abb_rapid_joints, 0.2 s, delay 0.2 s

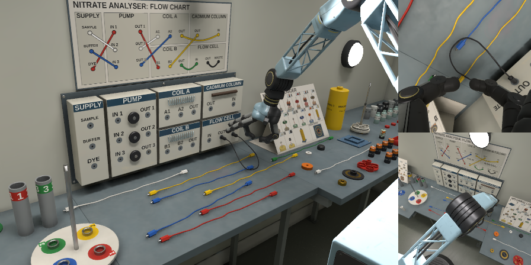R joints 40 49 14 90 -3 30 -61, 769 -369 122, 25 2 -97, 82 52 23, 16, tips 0 -21 158, 30 125 157, 0 19 160, -30 125 157. Torso joints 522. Base. Camera 13 701 652, 67 -65 -37, -68 -73 3
MoveAbsJ [39.7,48.9,13.8,89.9,-3.1,30.1,-60.6], vmax, fine, tool0;
g_MoveTo 16.0;
Set_thumb [0.0,-20.6,157.6];
Set_index [30.3,124.7,156.6];
Set_middle [0.0,18.7,159.9];
Set_ring [-30.3,124.6,157.0];
Set_torso [522.3];
Set_base [0.0,0.0,0.0];

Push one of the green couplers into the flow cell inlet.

MoveAbsJ [36.0,48.8,5.8,88.9,8.6,33.7,-34.7], vmax, fine, tool0;
g_MoveTo 16.4;
Set_thumb [0.0,-21.3,158.0];
Set_index [30.3,124.9,156.4];
Set_middle [0.0,18.5,160.6];
Set_ring [-30.3,123.8,157.6];
